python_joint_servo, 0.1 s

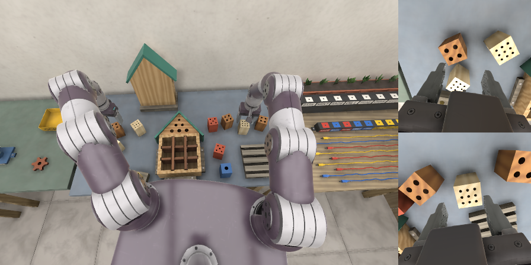R joints -1 75 -2 71 1 35 -1, 562 -177 940, 0 1 -100, 2 -100 -1, 65. L joints 37 60 20 59 0 40 -38, 462 492 977, 0 0 -100, -1 -100 0, 65. Torso joints 892. Base. Camera 10 8 1751, 49 5 -87, 11 -99 0
right.servo_j([-0.017, 1.317, -0.027, 1.241, 0.023, 0.611, -0.025])
right.gripper.move(0.065)
left.servo_j([0.648, 1.053, 0.352, 1.035, 0.002, 0.703, -0.657])
left.gripper.move(0.065)
torso.move(0.892)
base.move(0.000, 0.000, 0.000)

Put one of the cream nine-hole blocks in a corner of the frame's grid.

right.servo_j([-0.004, 1.371, -0.030, 1.185, 0.011, 0.609, -0.024])
left.servo_j([0.649, 1.053, 0.352, 1.035, 0.002, 0.703, -0.658])
